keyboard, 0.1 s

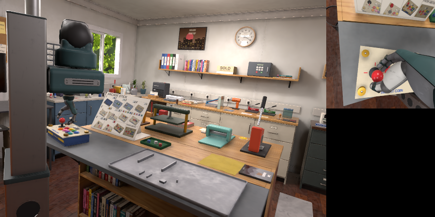R -596 346 1314, -59 80 -10, 79 60 14, 45, tips 15 16 124, 24 77 125, 6 77 125. Base. Camera 452, 1 16 99, 100 -9 0

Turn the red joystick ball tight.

> a1 w1 q11 x1
